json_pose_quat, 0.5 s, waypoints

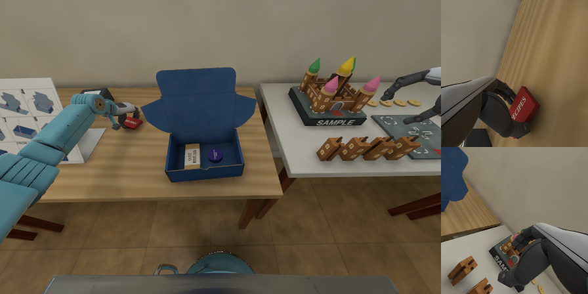R 484 -455 1063, 25 8 -96, 92 29 26, 60, tips 15 9 124, 21 84 125, 4 84 125. L 700 425 818, 18 30 -94, -90 43 -4, 54, tips 15 -12 124, 21 -81 125, 4 -81 125. Base. Head 0 52. Camera 166 0 1301, 62 0 -78, 0 -100 0
{"right": {"position": [0.484, -0.455, 1.063], "rotation": [0.078, 0.587, 0.798, 0.107], "gripper": 0.060, "thumb": [0.015, 0.009, 0.124], "index": [0.021, 0.084, 0.125], "middle": [0.004, 0.084, 0.125]}, "left": {"position": [0.700, 0.425, 0.818], "rotation": [0.157, -0.529, 0.831, 0.078], "gripper": 0.054, "thumb": [0.015, -0.012, 0.124], "index": [0.021, -0.081, 0.125], "middle": [0.004, -0.081, 0.125]}, "base": [0.000, 0.000, 0.000], "head": [0.001, 0.901]}

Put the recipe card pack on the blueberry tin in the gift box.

{"right": {"thumb": [0.015, 0.010, 0.125], "index": [0.022, 0.085, 0.125]}, "left": {"position": [0.659, 0.423, 0.873], "rotation": [0.159, -0.503, 0.847, 0.069], "gripper": 0.039, "thumb": [0.014, -0.022, 0.123], "index": [0.021, -0.076, 0.125], "middle": [0.004, -0.077, 0.125]}}
